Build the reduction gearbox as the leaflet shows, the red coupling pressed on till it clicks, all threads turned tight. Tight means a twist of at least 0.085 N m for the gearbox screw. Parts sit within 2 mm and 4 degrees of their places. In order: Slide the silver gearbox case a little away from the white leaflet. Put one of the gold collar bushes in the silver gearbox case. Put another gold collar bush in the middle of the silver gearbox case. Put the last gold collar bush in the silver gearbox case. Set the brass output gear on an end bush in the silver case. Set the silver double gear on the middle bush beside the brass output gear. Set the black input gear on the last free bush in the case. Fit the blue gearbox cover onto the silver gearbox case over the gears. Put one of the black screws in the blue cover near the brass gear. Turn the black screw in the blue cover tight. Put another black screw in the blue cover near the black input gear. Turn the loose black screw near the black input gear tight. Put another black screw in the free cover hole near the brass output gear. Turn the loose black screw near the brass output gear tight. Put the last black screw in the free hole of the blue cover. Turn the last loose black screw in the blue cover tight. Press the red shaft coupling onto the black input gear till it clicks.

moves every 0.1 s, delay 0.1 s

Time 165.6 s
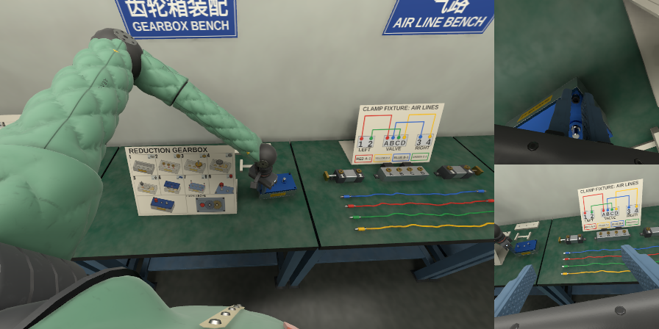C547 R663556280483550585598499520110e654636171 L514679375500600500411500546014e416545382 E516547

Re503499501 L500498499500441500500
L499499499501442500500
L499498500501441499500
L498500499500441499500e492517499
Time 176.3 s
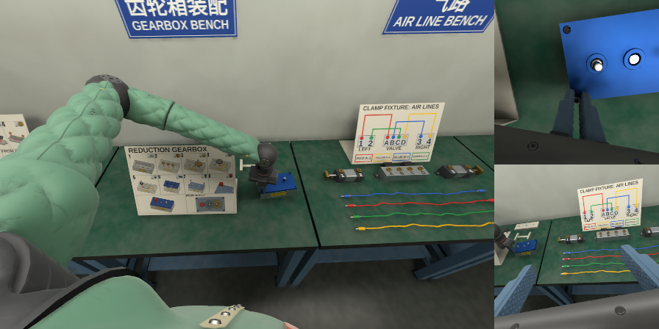C547 R663556280483550585598499520110e654636171 L515678375500600501592500460008e401567378 E516547

L498498499500559500500e513484505
L498498499500558501500
L498498499500558501500e512485505
L498498499500559500500e514484505
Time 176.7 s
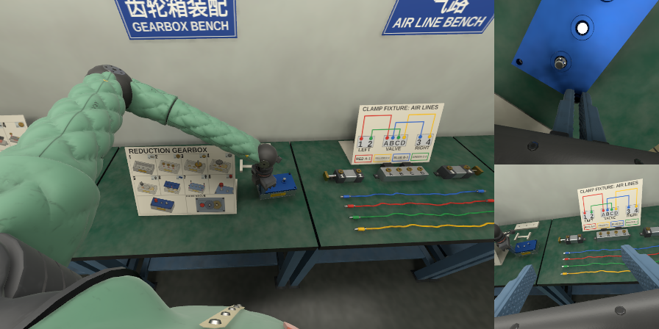C547 R663556280483550585598499520110e654636171 L515678375500600501530501405008e405561379 E516547

L497498500500558500500
L497498500500559501500
L497498500500558501500e514486504
Re499498500 L498498500500559501500
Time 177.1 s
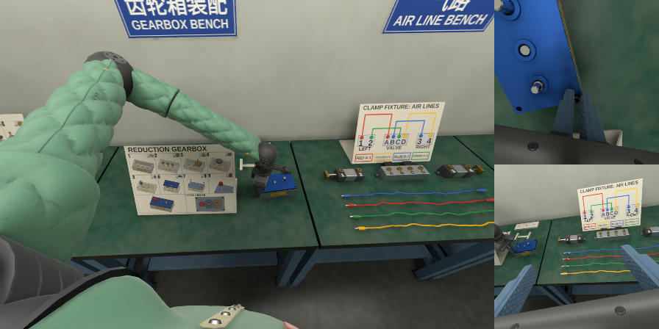C547 R663555280483550585598499520110e654635171 L515677375500600500459500409008e407555380 E516547

L498498500500559500500
L498498500500559500500
L498498500500559500500
L498498500501558501500e515487503
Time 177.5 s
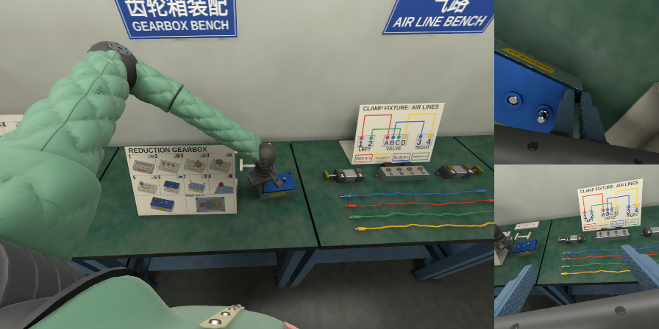C547 R663556280483550585598499520110e654636171 L515678375500600500402500481008e412549382 E516547

L498498500501558500500
L499498500500558500500
L499498500500558501500e515490502
L499498500500559500500
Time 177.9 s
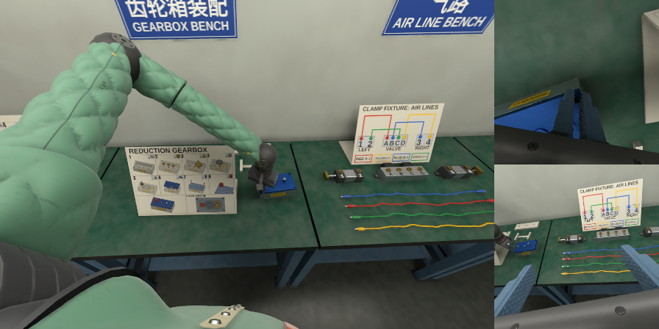C547 R663556280483550585598499520110e654636171 L514678375500600500420500561008e416544382 E516547

L499498500500558500500e515487502
L499498500501554500500
L499498500501532500500
L500498500500511500500
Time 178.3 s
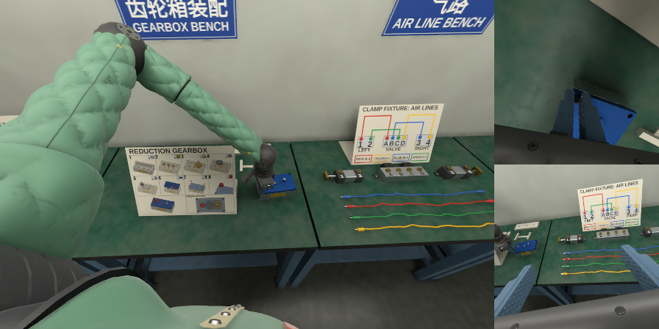C547 R663557280483550585598499520110e653637171 L514679375500600500478500598008e420540383 E516547

L500498500500502500500
hold
hold
L500498500501499499510
L500498500501499499506
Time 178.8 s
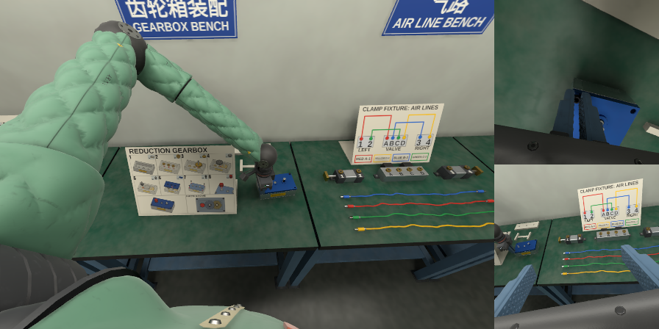C547 R663557280483550585598499520110e653637171 L514679375499600500480500598008e420540383 E516547

hold
L499498499500500500500
L498498499500495500500
L498499499500474500500
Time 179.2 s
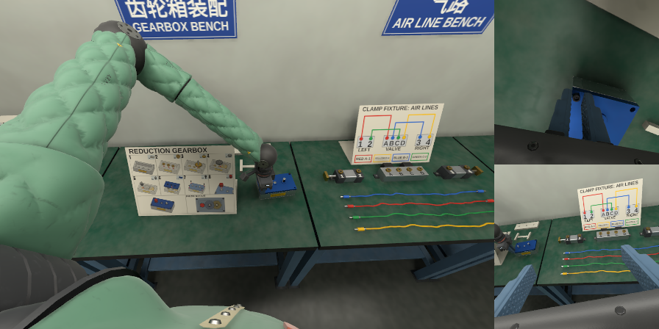C547 R663557280483550585598499520110e653637171 L514679375500600500479500598014e420540382 E516547

L498499499500453500500e495514500
L499499499500443499500
L499499499500442499500e494513500
L499499499500442500500
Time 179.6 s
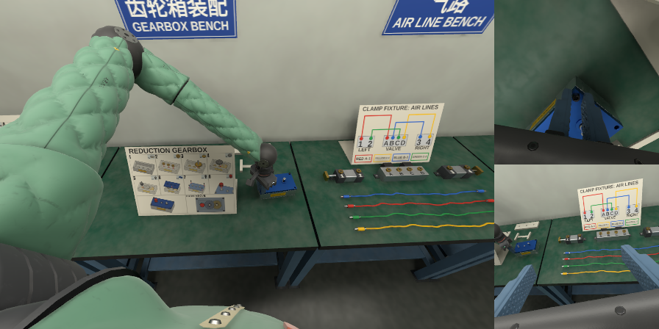C547 R663556280483550585598499520110e653636171 L514679375500600500424500565014e416544382 E516547

L499498499500442500500
L498501498500441500500e493517499
L499499500501441500500
L500499499501442500500
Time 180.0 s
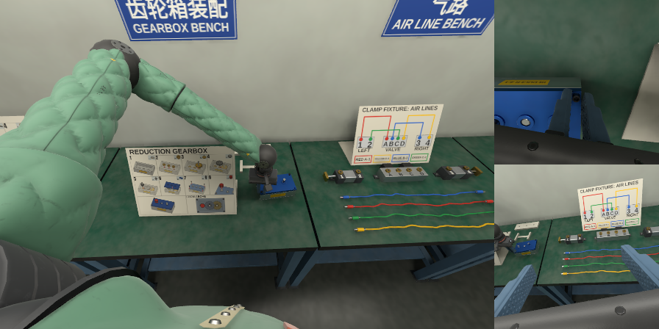C547 R663557280483550585598499520110e653637171 L514679375500600500400500497014e413549382 E516547

L499498499500441499500e491516498
L498499499500441499500
L498499499500442500500
L499499499501441500500e494517498
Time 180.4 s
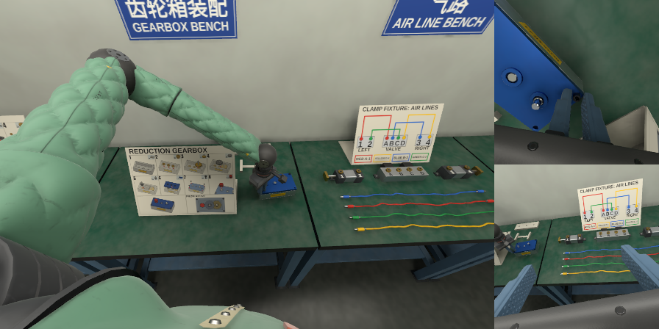C547 R663557280483550585598499520110e653637171 L514679375500600500435500424014e408555381 E516547

L499499500501442500500e495515498
L500499500500441500500e495515498
L499499499500441499500
L499499499501441500500e494517497
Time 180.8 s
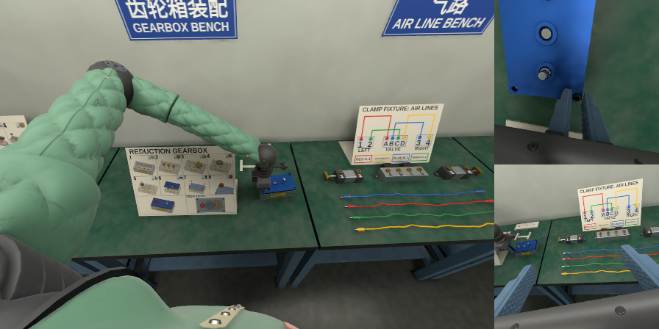C547 R663557280483550585598499520110e653637171 L515679375500600500525500403014e404563379 E516547

L499499499501442500500e496514498
L499499500500442500500
L499499499500443500500
L499498499500442500500e496517496
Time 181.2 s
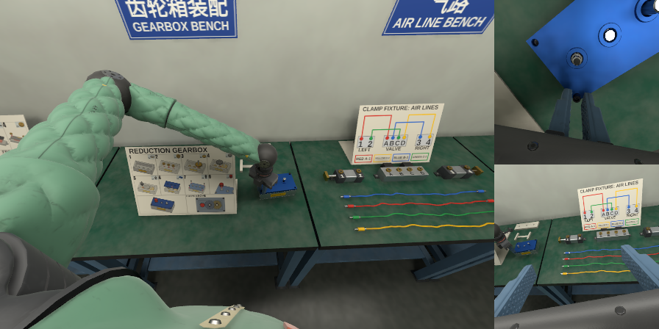C547 R663556280483550585598499520110e654636171 L514678375500600500589500454014e401569377 E516547

L499499499501441500500
L498499500501441500500e496516496
L499500499500441499500
L499499499500444499500e497516496
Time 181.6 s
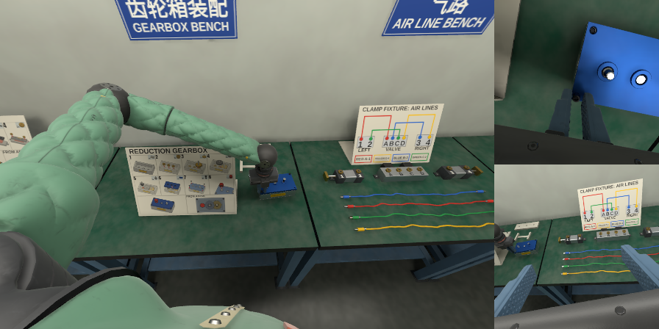C547 R663557280483550585598499520110e653637171 L515679375499600500597501525014e398575376 E516547

L499499499500462500500
hold
L499499499500497500500
hold
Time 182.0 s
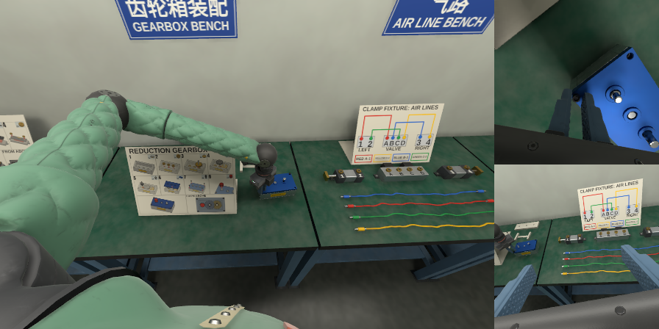C547 R663557280483550585598499520110e654636171 L515678375500600500569500572014e397578374 E516547

hold
L499499499500501500486
hold
hold
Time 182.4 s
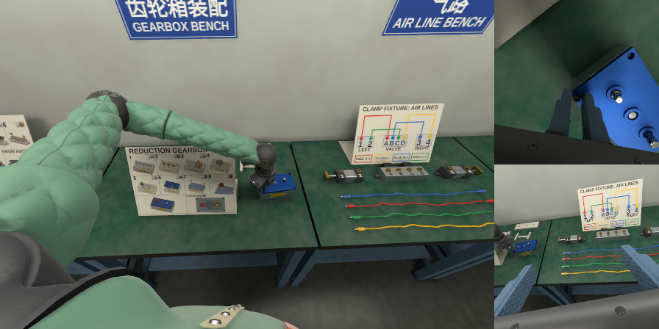C547 R663557280483550585598499520110e654636171 L515679375500600500570500572014e397578374 E516547

hold
L499499500500502500500
L499499500500521500500
L499499500500543500500e508489505
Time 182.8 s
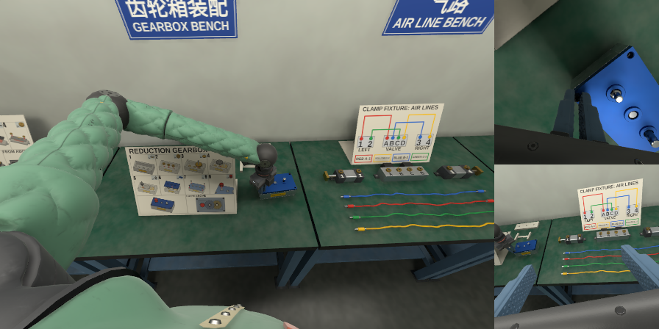C547 R663557280483550585598499520110e654636171 L515679375500600500577500564008e397578375 E516547

L499499500500556500500
L499499500500558500500e510485506
L499499500500559499500e510483506
L499499500500558499500
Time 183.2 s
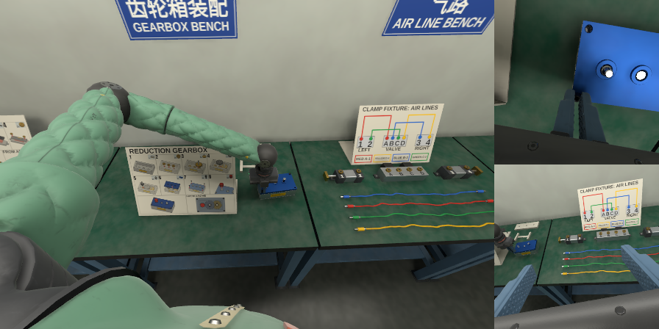C547 R663557280483550585598499520110e653637171 L515679375500600500599500487008e400571377 E516547

L499499500501558500500e511484506
L499499500501557500500
L499499500500558500500e512486505
L499499500500558500500
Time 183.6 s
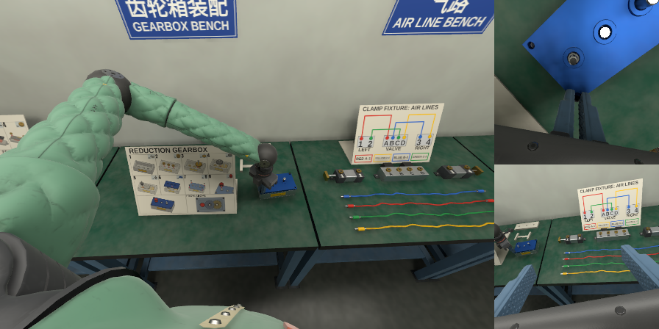C547 R663556280483550585598499520110e654636171 L515678375500600500557500418008e403564379 E516547

L499499499500559500500e513484505
L499499499500558500500
L499499499500559500500e512487504
L499499499500559500500e513486504
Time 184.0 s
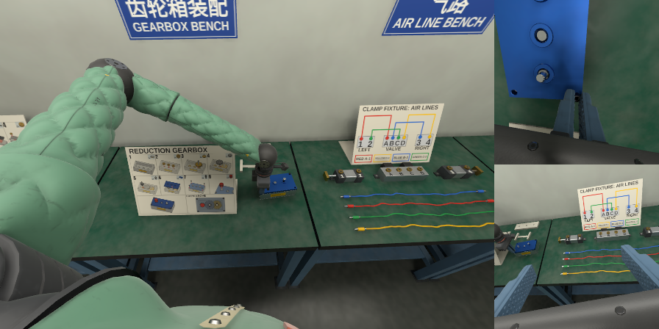C547 R663557280483550585598499520110e653636171 L515679375499600500487500401008e406559380 E516547

L499499499500559500500
L499499499500559500500e513486504
L499499499499559500500
L499499499500559500500e515488503
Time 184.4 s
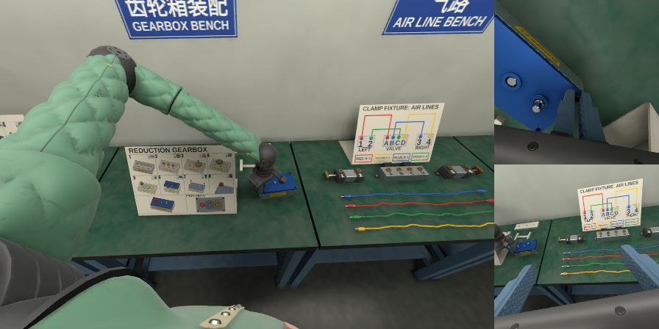C547 R663556280483550585598499520110e654636171 L515678375500600501417500444008e410552381 E516547

L499499499500558500500
L499499499500558500500
L499499499500558500500e513491502
L499499499500558501500
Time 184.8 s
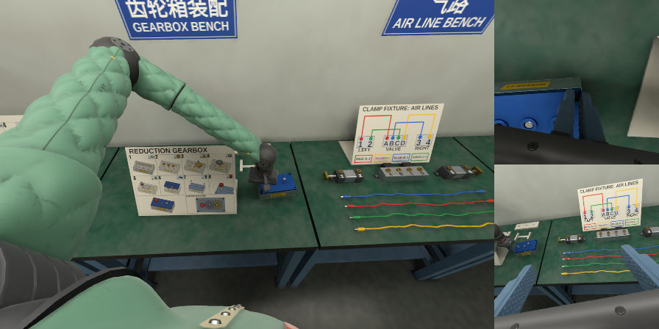C547 R663556280483550585598499520110e654636171 L515678375500600500406500534008e415546382 E516547

L499499499500559501500e516489502
L499499499500559500500e516489502
L499499499500558500500
L498499499500542500500
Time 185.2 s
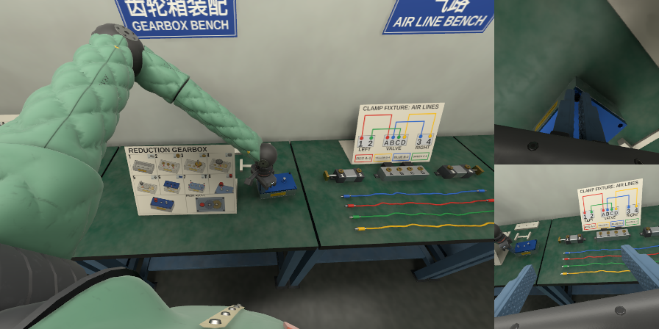C547 R663556280483550585598499520110e654636171 L515679375500600500463500593008e419541383 E516547

L498499499500519500500
hold
hold
L499499499500500500510
L499499499500500500507
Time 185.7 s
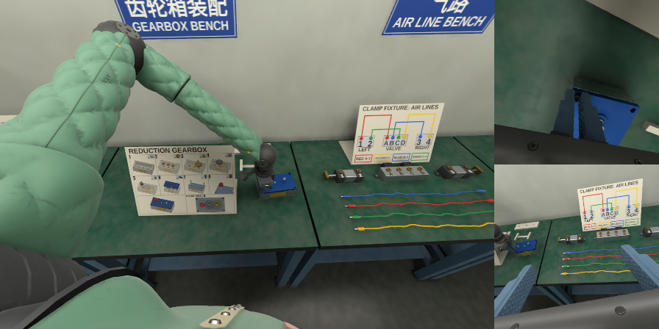C547 R663556280483550585598499520110e653636171 L514679375500600500479500598008e419540382 E516547

hold
hold
L499499500500493500500
L499499500500472500500e502505501
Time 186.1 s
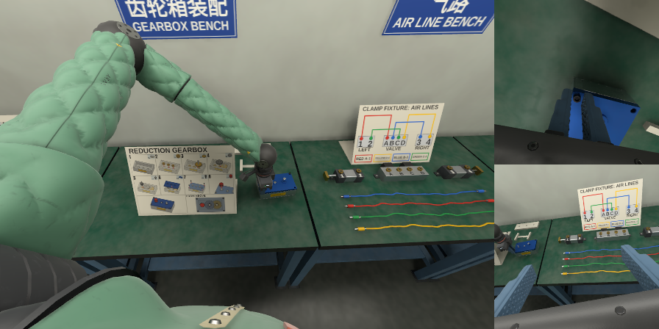C547 R663556280483550585598499520110e653636171 L515679375500600500479500598015e420540383 E516547

L498499500500452500500
L499499499500442500500
L498500498500442500500e494515500
L499499499500443500500
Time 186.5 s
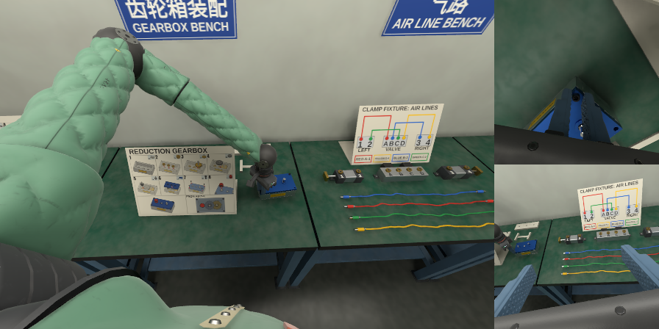C547 R663557280483550585598499520110e653637171 L514679375500600500429500570015e417544382 E516547

L499498500501441500500
L499500499501442500500e493517499
L499498499501441499500
L499499499500441499500e493515499
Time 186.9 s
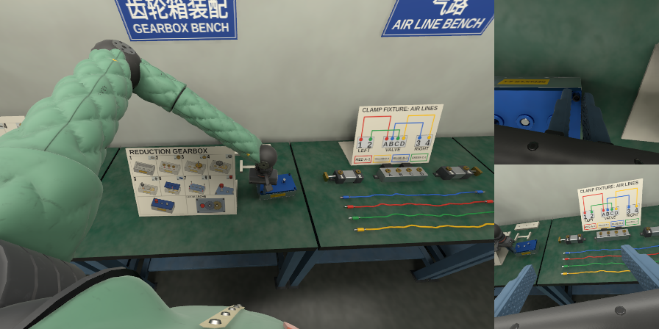C547 R663557280483550585598499520110e653637171 L514680375499600500400499496015e413549382 E516547

L499498500500440499500
L499499500500442500500
L499499499500443500500e493517498
L499499499501442500500
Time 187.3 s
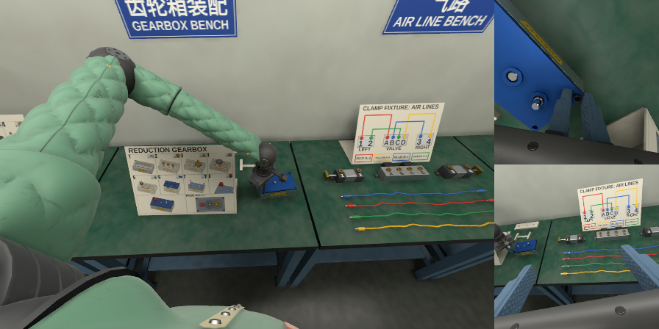C547 R663556280483550585598499520110e654636171 L514678375499600500446500416015e408556380 E516547

L499499499501442500500e494515498
L499500499500441499500
L499499499500441499500e494517497
L498499499500442500500
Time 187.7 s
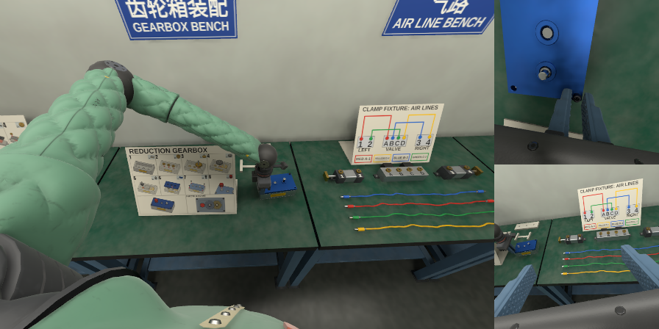C547 R663557280483550585598499520110e653637171 L515679375500600500526500404015e404563379 E516547

L499499499501441500500e498514498
L499499499501443500500
L499499499500442500500
L498499499500441500500e495518496
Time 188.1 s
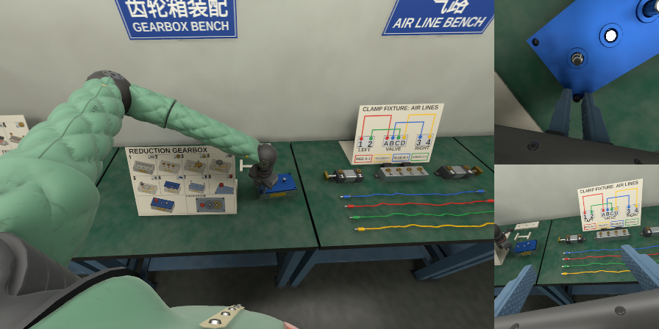C547 R663557280483550585598499520110e653636171 L515679375500600501584500446015e402567378 E516547

L499499499500441500500
L499499500501441500500e496517496
L499500500500442500500
L499498499500446500500e498516496
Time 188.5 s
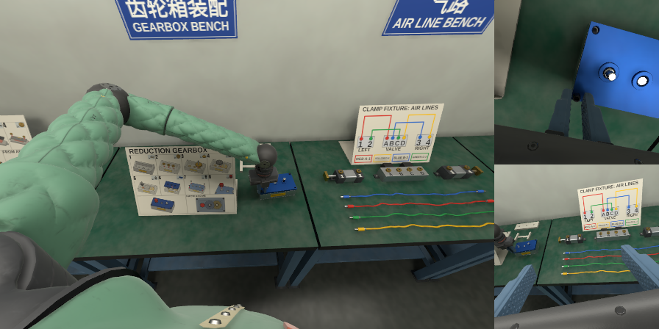C547 R663557280483550585598499520110e653637171 L514679375499600500593500537015e398577375 E516547

L499499499500465500500
hold
hold
hold
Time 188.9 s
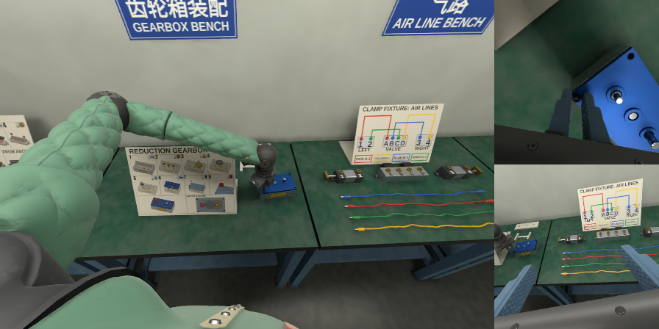C547 R663557280483550585598499520110e653637171 L515679375499600500570501571015e397579374 E516547

L499499499500500499485
hold
hold
hold
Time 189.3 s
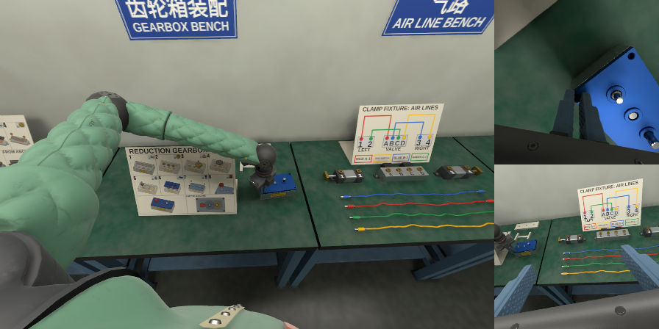C547 R663557280483550585598499520110e653637171 L515679375500600500570500571008e396579374 E516547

L499498499501504500500
L499498499501523500500e508493504
L499498499500544500500
L499498499500556500500e511483507
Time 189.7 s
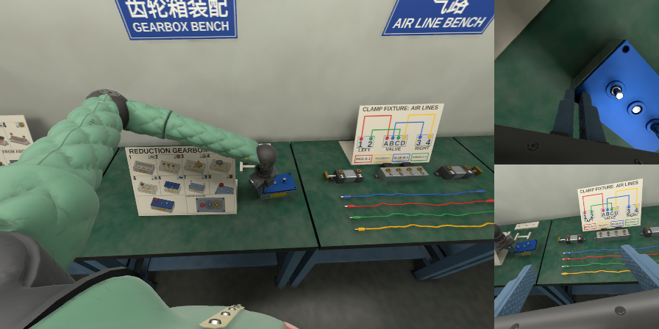C547 R663557280483550585598499520110e653637171 L515679375500600500589500546008e398576375 E516547

L499498499500558500500
L499498499500559501500
L499498499500557500500e512484506
L499498499500558500500
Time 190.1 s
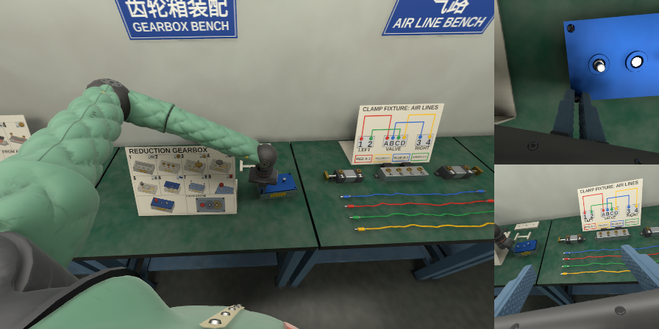C547 R663557280483550585598499520110e653637171 L515679375500600500594500465008e401569377 E516547

L499498499500558500500
L499498499500559500500e512486505
L499498499500558500500
L499498499500558500500e514484505
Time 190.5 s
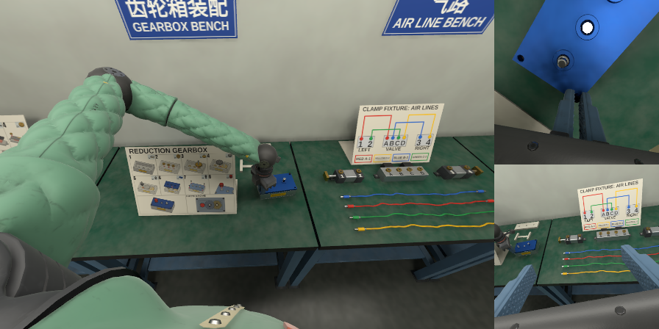C547 R663557280483550585598499520110e653637171 L515679375500600500536500407008e404563379 E516547

L498498499500559500500
L498498499500558500500
L498498499500558500500e514486504
L498498499500557500500
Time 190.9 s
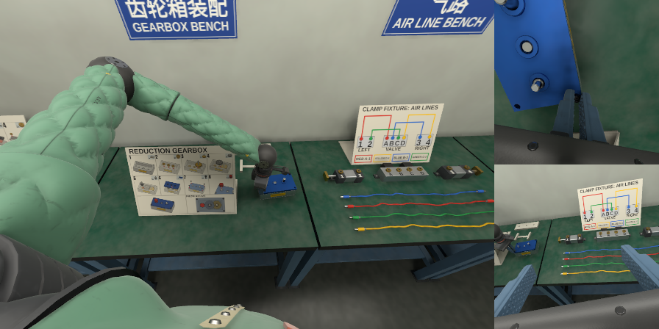C547 R663557280483550585598499520110e653637171 L515679375500600500464500407008e407558380 E516547

L499498499500558500500
L499498499500558501500e514487504
L499498500500559500500
L499498500500559500500e515487503
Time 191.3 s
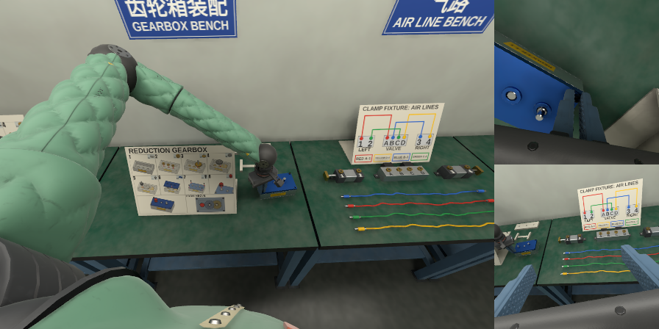C547 R663557280483550585598499520110e653637171 L515679375500600500403500474008e412551381 E516547

L498498500500559500500
L499498500500558500500e516486503
Re502498501 L499498500500558500500
L499498500501558500500
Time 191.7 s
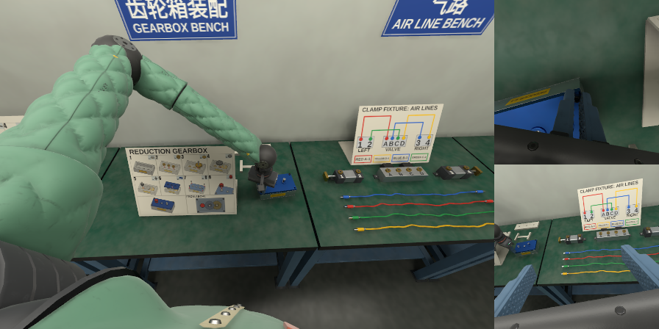C547 R663558280483550585598499520110e652637171 L515681375500600500416500555008e417546382 E516547

L499498500501558500500e513491501
L499498500501557500500
L499498500500540500500e513493501
Re498497499 L499498500500517500500
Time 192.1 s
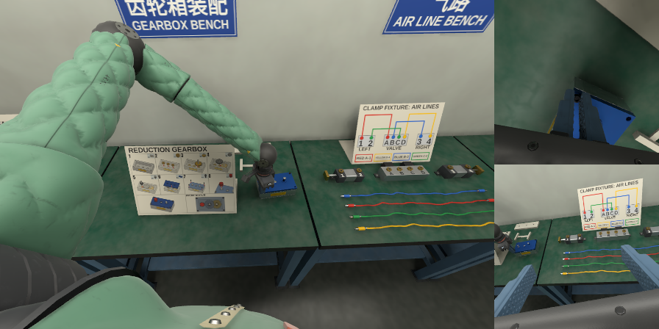C547 R663556280483550585598499520110e654636171 L514678375500600500476500597008e420539382 E516547

L499498500501503500500
hold
hold
L499498499500500500510
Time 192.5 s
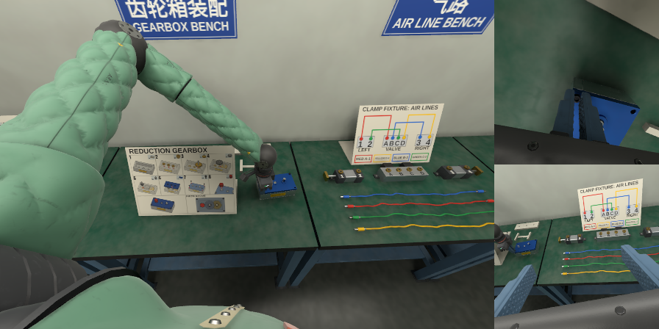C547 R663557280483550585598499520110e653636171 L514679375500600500478500598008e421540383 E516547

L499498499500500500506
hold
hold
L498499499500498500500
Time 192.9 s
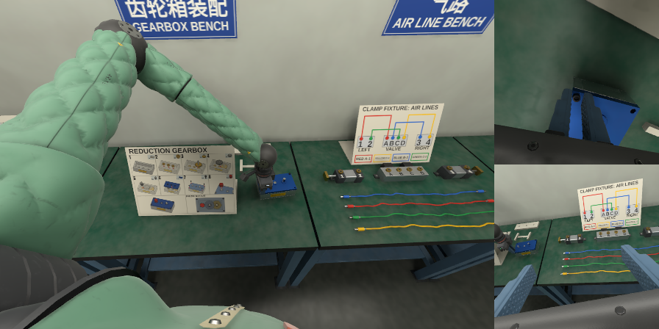C547 R663557280483550585598499520110e653636171 L514679375500600500478500598014e421539383 E516547

L498499499500481500500
L499499500500459500500
L499499500500445500500
L499499499500441500500e494515500
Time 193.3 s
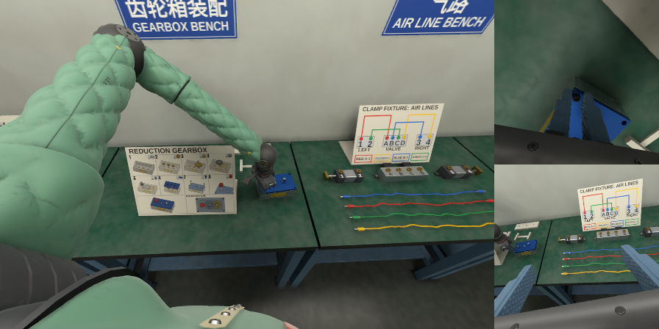C547 R663557280483550585598499520110e653636171 L514679375500600500436500576014e418543382 E516547

L498499499501441500500
L499498499501442500500
L499499499500443499500e492515499
L499499499500441499500
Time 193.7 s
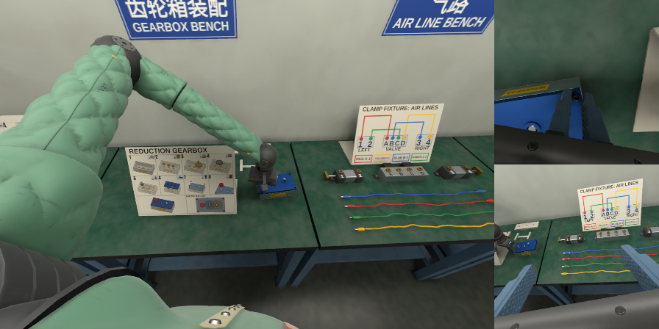C547 R663557280483550585598499520110e653637171 L514679375500600500400500503014e413548382 E516547

L499499499500441500500
L499500499500442500500e494515499
L498499500501442500500
L499499499501443500500
